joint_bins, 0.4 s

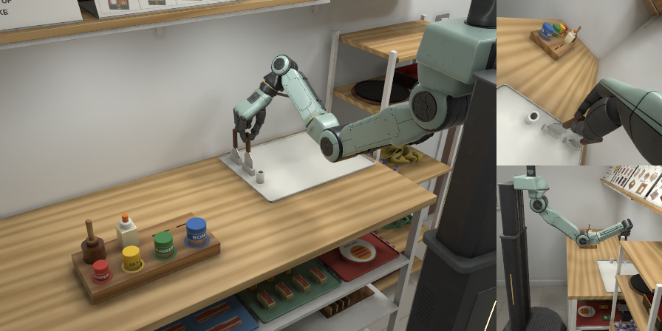R joints -5 46 72 39 -106 -78, 716 181 147, 14 2 -99, -11 99 1, 0, tips 19 43 148, 22 69 150, 8 52 81, -13 49 73. Torso joints 638. Base. Camera -670 796 928, 79 -35 -51, -40 -92 2

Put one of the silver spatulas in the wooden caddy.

116 118 172 118 126 180 1 128 128 128 128 128 128 128 128 126 128 129 125 128 128 128 128
